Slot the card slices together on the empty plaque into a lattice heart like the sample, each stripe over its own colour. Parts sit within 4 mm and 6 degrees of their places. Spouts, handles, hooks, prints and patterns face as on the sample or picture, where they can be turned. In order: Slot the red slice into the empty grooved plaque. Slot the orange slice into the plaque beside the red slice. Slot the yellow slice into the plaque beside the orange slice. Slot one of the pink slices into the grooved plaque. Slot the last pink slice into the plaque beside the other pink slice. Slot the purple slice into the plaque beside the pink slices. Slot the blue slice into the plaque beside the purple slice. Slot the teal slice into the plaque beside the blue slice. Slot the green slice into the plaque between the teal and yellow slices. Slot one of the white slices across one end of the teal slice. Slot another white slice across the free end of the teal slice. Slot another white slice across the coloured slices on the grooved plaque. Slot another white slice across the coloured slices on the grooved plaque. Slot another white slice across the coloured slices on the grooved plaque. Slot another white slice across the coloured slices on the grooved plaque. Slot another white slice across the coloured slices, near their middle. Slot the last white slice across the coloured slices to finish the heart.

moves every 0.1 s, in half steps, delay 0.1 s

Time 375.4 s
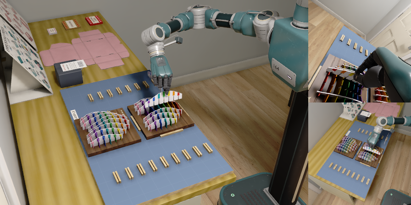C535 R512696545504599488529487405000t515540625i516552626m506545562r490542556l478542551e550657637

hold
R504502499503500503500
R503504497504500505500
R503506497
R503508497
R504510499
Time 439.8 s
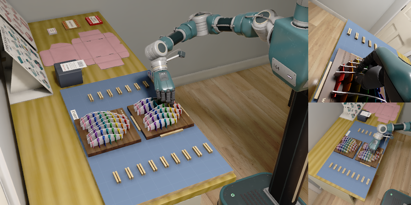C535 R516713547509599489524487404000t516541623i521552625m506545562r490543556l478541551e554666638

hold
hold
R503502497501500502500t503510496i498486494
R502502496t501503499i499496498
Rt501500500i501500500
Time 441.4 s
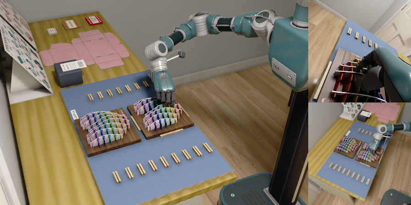C535 R516713547508599490524488404000t516537624i521556626m506545562r490543556l478541551e554666638

R504496499498502501500i497502500m500498508r500498504l500499504
R506496501t499498501i497501500m500500506r500497504
R506498501498502501500m500501505r500498504l500500502
R506500501i498500500
hold
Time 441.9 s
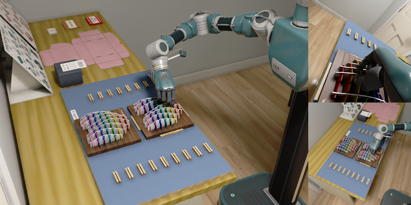C535 R517712547507599489523487404001t515535624i517558626m506543572r490540562l478540556e554666639

Rr500500502l500500502
R502500499
Rr500501501
Rr500501501l501500501
hold
R503498500500504500500
R503498500500512497500
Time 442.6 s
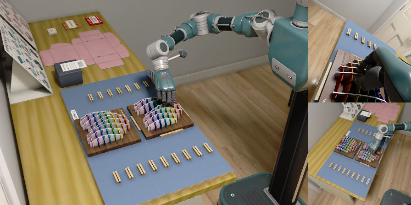C535 R517712547507599488523487404001t515535625i516558626m506544574r490540566l479540559e555666639

R503500500500514497500t500506500i501495500
hold
Rt500506500i501494500
R502498499t500503499i500497499
Rt501507497i501493497m500500499r500500499
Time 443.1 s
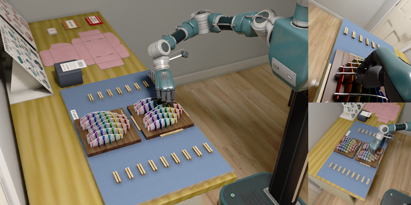C535 R517712547508599488516487402000t515539625i517554626m506544574r490540566l479540559e556665641

Rt501512495i502489495m500500497r500500497l500500497
Rt501513495i502487495
Rm500500497r500500497
Rm500500497r500500497l501501498
R503500500497500500500m500500497l501501498
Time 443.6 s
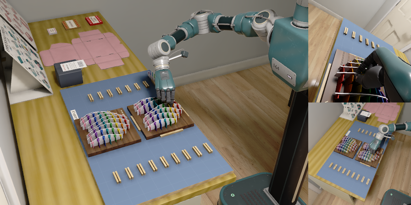C535 R517712547508599488516487402000t515541624i516553625m506544570r490540563l479540556e556665641

R503502500496502498500t502512496m500500497r500500497l501501498
R501504502496502498500m500500497r500500497l500500498
R501504502496500498500
R501502502496500498500m500500497r500501497l500500498
hold
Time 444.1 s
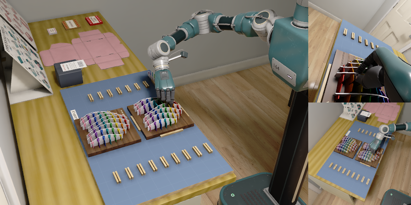C535 R517713547510598484515483403000t515541624i516553625m506544566r490540559l479541553e557665641

R502502499
R502504499m500501498r499501499l500501499
R503504497501500502500
hold
R503500497r500502499
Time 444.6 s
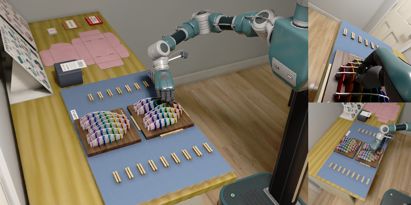C535 R517713548509598484515483403000t515541624i516553625m506545563r490542557l478542551e557666641

hold
hold
hold
hold
hold
R503500497501500502500t501507497i501493497
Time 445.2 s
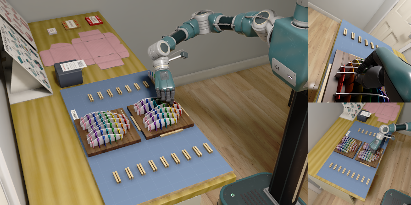C535 R517713548509598484515483403000t515541624i516553625m506545563r490543556l478542551e557666641

Rt500501500i500499500
Rt500499500i500501500
R503498497t500499500i500502500
Rt500498500i500502500
Rt500498500i499503500
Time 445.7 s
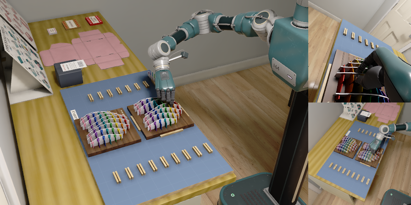C535 R517713547509598485515484403000t515539624i516554625m506545563r490543556l478542551e557665641

Rt500497500i499503500
hold
Ri500502500m500499505r500498504l501498502
Rm500500504l501498503
R502496499m500497505r500499503l500498505
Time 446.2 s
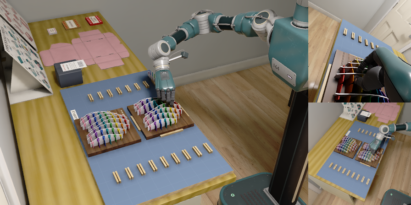C535 R517713547509598485515483403000t514536624i516558625m507544565r490542558l479541552e557665641

R502494499i500501500m500499506r500499506
R502484499
R503470497m500501504r500499505l500500502
R500452497
R493442495501498502500m500500502l501500502
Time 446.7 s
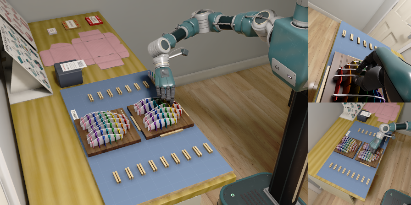C535 R517709547509598485515483403000t515536624i516559625m507543572r490540565l478539557e557665642

R460458479504488505500
R427484464505480509500l501500502
R430512464503480507500
R456524477502486506500l500500501
R482522491
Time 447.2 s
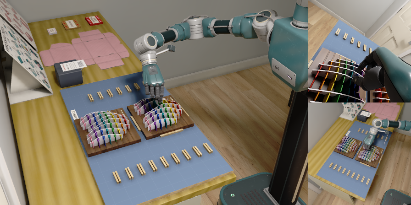C535 R504704541506599488527487405000t515536624i516559625m507543574r490540566l479539559e547667630

R496516498
hold
R503504497
hold
hold
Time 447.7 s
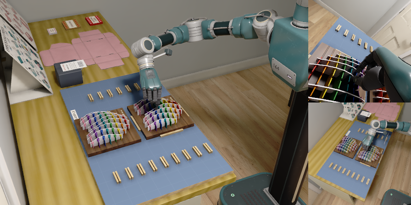C535 R502707541505599488529487405000t515536624i516559625m507543574r490540566l479539560e546669627

R502508499
R502516499
R502522499
R503520500t500503500i500498500e501500502
R503516500t500505500i500496500
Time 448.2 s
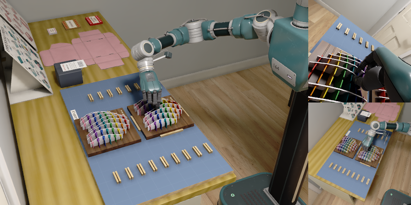C535 R502711541505599488529487405000t515536624i516559625m507543574r490540566l479539560e546670627

R502510499i500495500
Rt500505500i500495500
R503502497i501495500
Rt501505498i501495498
Rt502511495i502489495m500500497r500500497l500500497
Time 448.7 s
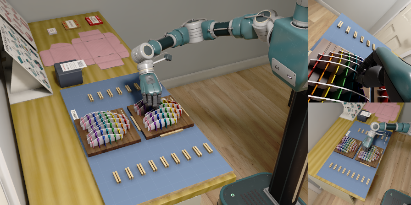C535 R502713541505599488529487405000t514540625i516554626m507543574r490540566l479539560e546670627

Rt503517492i503484492l501500497
Rt502516493i503485493m500500497r500500497
R503498500t502516494m500500497r500500497l501501497
Rm500500497
Rm500500497r500500497
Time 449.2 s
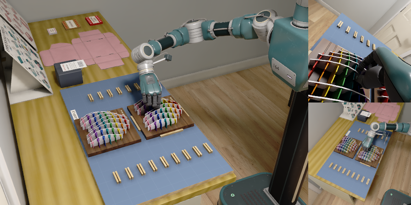C535 R502713541505599488529487405000t515542623i519553625m507543570r490540562l479540555e546670627

Rm500500497r500500497l500500498
hold
R503500497i500484493m500500497r500501497l500500498
R502502499500500497500
R502504499499500496500
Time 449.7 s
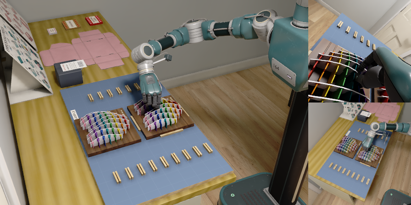C535 R502713541505599488529487405000t514542624i516553625m507543565r490540558l479540553e546670627

R500502500499500496500t504515494m500501498r499501499l500501499
R500504500500502497500
R499504498500502497500
R502504499500500497500t503515494m500501499r500502499l500501499
R502504499500500497500
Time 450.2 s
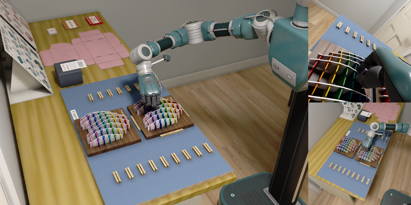C535 R502714541509599488528486405000t515542624i516553625m507544563r490541557l478541551e546671626

R502504499500500497500
R502506499
R502506499502500499500
hold
R503498500500500500500
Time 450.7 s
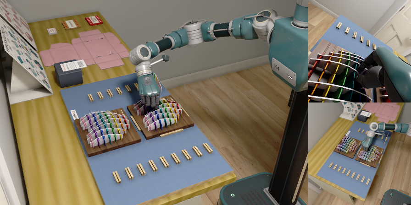C535 R502714540510599488527485405000t515542624i517553625m507545562r490543556l478542551e545671625

hold
hold
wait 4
R502500499
R500500497501498502500
R502500496505498503500
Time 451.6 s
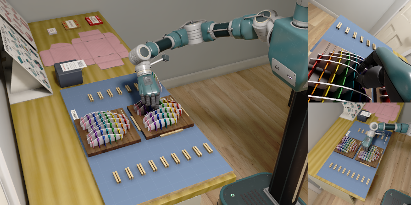C535 R502714541510599488527485405000t515542624i517553625m507545562r490543556l478542551e545671625

R503500495507500505500
R505500496
R504502499
R504502502494500499500
R504502505490500498500
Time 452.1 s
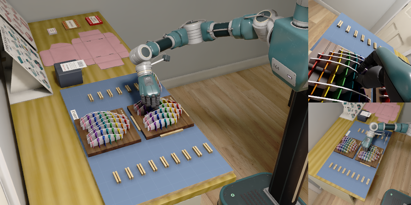C535 R502714540508599491528489405000t515542624i517553625m507545562r490543556l478542551e545671625

R504502505491500495500
R501502504495500497500
R500504500
hold
R503504497504500502500
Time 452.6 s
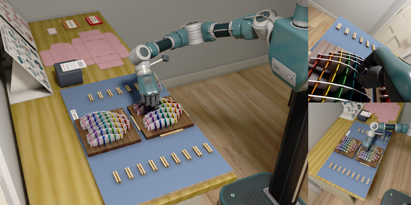C535 R502714541510598485528482406000t515542624i517553625m507545562r490543556l478542551e546672626

hold
hold
R503500497
Rt503512496i502487495
R503498497t503511496i502489495
Rt503510497i502490496
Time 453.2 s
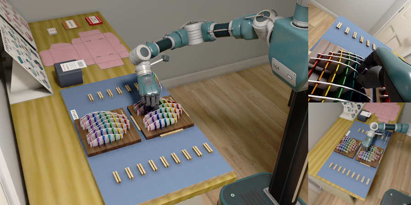C535 R502714541510599486528484405000t515542624i516553625m507545562r490543556l478542551e545672625

Rt503509497i502491497
hold
Rt502508497i501492497
Rt501505498i500495498
Rt500501500i500499500
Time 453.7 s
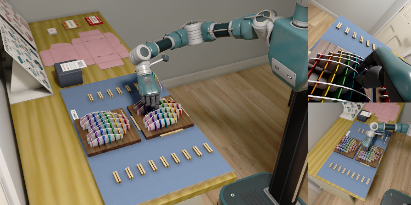C535 R502714540510599486528484405000t515541624i517553625m507545562r490543556l478542551e545672625

R503498500t500499500i500501500
Rt500499500i500502500
Rt500498500i500502500
Rt501498500i500502500
R503496497501500502500t501498500i500502500
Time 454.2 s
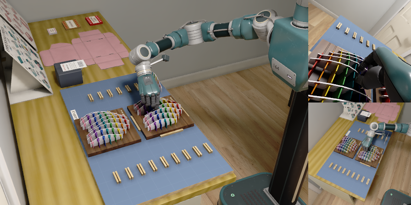C535 R502714541510599486528484405000t515539624i517556625m507545562r490543556l478542551e545672625

Ri500502500
Rt500499500i500503500
hold
hold
hold
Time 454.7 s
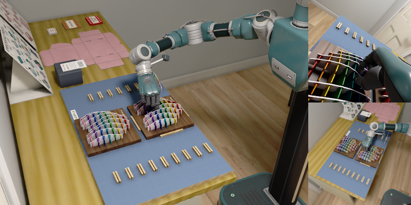C535 R502713541509599487528485405000t516537624i517557625m507545562r490543556l478542551e545671625

R503494497
R503480497i499503501
R503460500500504500500t500497500i499505500m500500502r500499502l500499501
R502432506500518500500i499502500m500499505r500498504l500498504
R503418516501532502500m500497506r500499503l501497504
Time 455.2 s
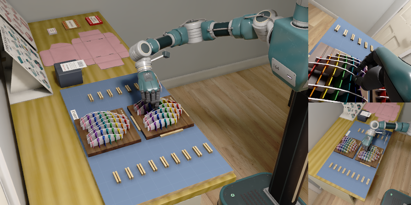C535 R502708540509599487526485405002t515536624i516561625m507545563r490542557l478541551e545670626

R504428533501538502500m500500505r500499506l501499505
R502452550501540502500t500499500m499500504
R500478564502540499500m499501504l500500503
R501492571500540500500m500500502r500500502
R501498574501540502500m500500502r500500502l500500502
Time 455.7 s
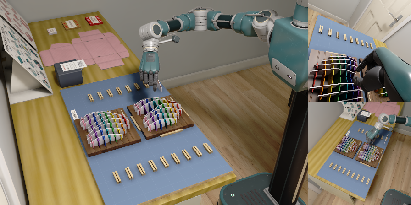C535 R501695552504599486492486401004t515534624i516561625m506544571r490541563l478539557e553661640

R502498576501542502500m500500502
R501498574503540500500r500500502
R502500576503540500500m500500502r500499501l501500501
R501500574501540502500
R502500576501540502500
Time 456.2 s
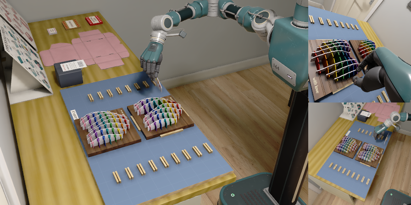C535 R501695572498599487457487411004t515534624i516561625m506544574r490540566l479539559e570649654

R501498574501540502500
R501500574503540500500
R501508574503540500500e548456515
R502518573501540502500
R501532574501542502500
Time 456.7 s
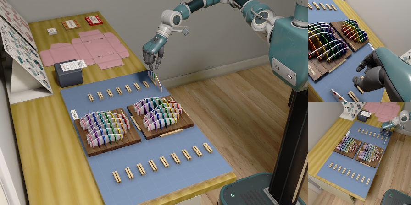C535 R500696592493599489428488432004t515533624i516561625m506544574r490540566l479539560e584635661

R502544573503542500500
R501548568503540500500
R502544560501538502500
R502532544501536502500
R503520526501530502500
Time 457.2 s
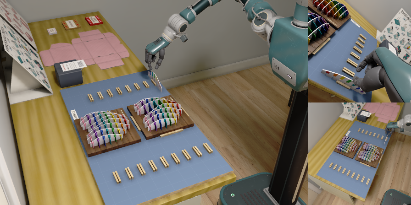C535 R500707610490599494409488461004t515533624i516561625m506544574r490540566l479539560e591627662

R500508510
R501502502500506500500
hold
hold
R502510496
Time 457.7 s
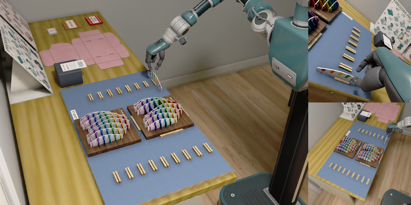C535 R499709613489599495405488471004t515533624i516561625m506544574r490540566l479539560e591628662

R502522496
R502528496
R502524499t500502500i500498500
R502518499t500504500i500496500
R503512500i500496500
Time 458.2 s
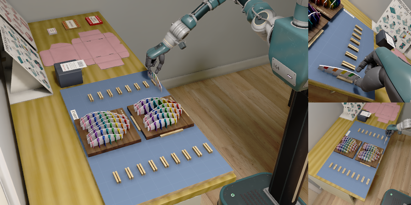C535 R499715612489599495405488471003t515534624i516560625m506544574r490540566l479539560e589630662

R503506497t499504500i500495500
R503502497t499504500i500495500
Rt500504500i501495500
Rt500504500i500496500
Rt501502499i501497499
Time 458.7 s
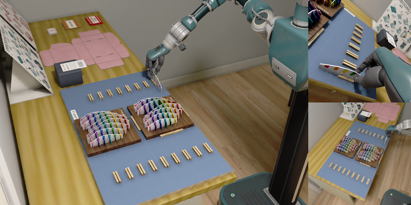C535 R499716612489599495405488471000t515539624i516554626m506544574r490540566l479539560e589631662

Rt501506498i501493497m500500498r500501498l500500498
R502496499t501508497i502491496m500500497r500500497
R503482497500496500500i501492497m500500497r500500497l501500497
R503462495501492502500m500500497r500500497
R505436483501482502500t501508497m500500497r500500497l501500498
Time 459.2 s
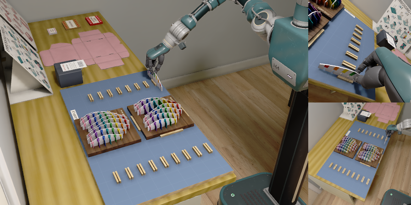C535 R499714612489599495405488470000t515540624i517553625m506544571r490540563l479539557e589630662

R505418471500470500500i501492497m500500497r500500497l500500498e513470497
R505420455500462500500
R506440441500460500500m500500497r500500497l500500498
R507468435500460500500
R506488434499458498500m500500497r500501497l500501498
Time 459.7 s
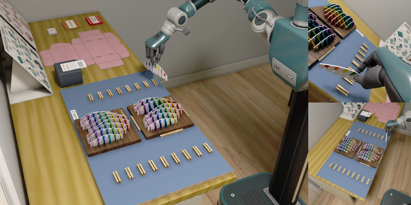C535 R500697602490599492418488444000t515540624i516553625m506544567r490540559l479540554e591626661

R507498435499458498500
R509500434500460500500m500500497l500501498
R509500434500460500500
R507500435500460500500m500501498r499501499l500501499
R507498435498460501500
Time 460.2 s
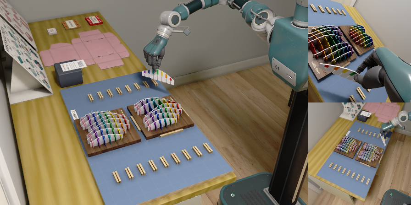C535 R502696586494599489443488418000t515540624i516553625m506544563r491541557l478541551e582636660

R507498435498460501500
R507500435500460500500r500502499
R507498435500462500500
R507500435500462500500
R507498435500460500500
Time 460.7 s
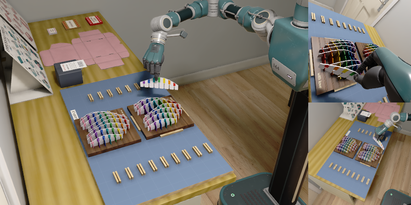C535 R503696569498599487476487404000t515540624i516553625m506545563r490543556l478542551e570649654

R507498435500460500500
R508500437500460500500
R510500438500460500500
R508500443500462500500e449526443
R505498455500464500500
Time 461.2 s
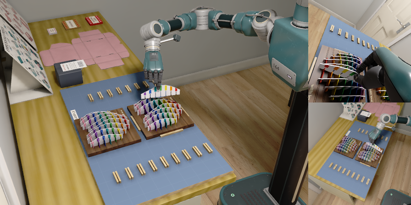C535 R505696553503599487512487402000t515540624i516553625m506545563r490543556l478542551e555661642

R505498471500470500500
R504500486500482500500
hold
R504498499501498502500
hold
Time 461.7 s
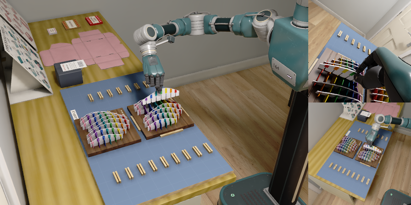C535 R505696548505599488529487405000t515540624i516553625m506545563r490543556l478542551e549664633

hold
R502500499
R502502499
R502506499501500502500
R503508497
R503508497
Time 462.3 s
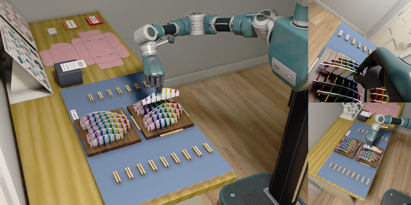C535 R505697548504599489530488405000t515540624i516553625m506545563r490543556l478542551e548664633

R503506497
R502508499
R502508499
R503508500
R503508500
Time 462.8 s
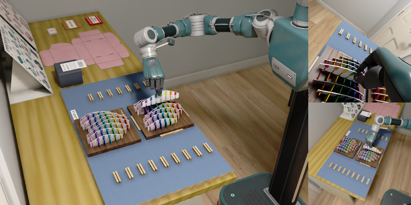C535 R505699548504599489530488405000t515540624i516553625m506545563r490543556l478542551e549665633

R504508499
R503508497
R503508497
R502508499
R502508499
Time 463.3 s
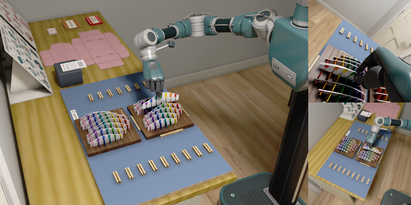C535 R505702548504599489530488405000t515540624i516553625m506545563r490543556l478542551e549666633

hold
hold
hold
R503500500t501510497i502490497
Rt502515494i503485494m500500501r500500501
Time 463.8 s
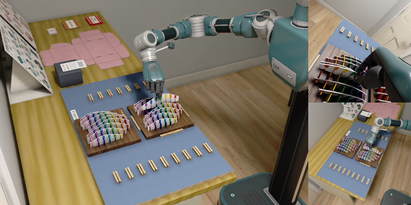C535 R505703548504599489530488405000t515540624i516553625m506545563r490543556l478542551e549666633

R503500500t502516494i503484493
R503500500t502516494i502484493
Rm500500499r500500499
hold
hold
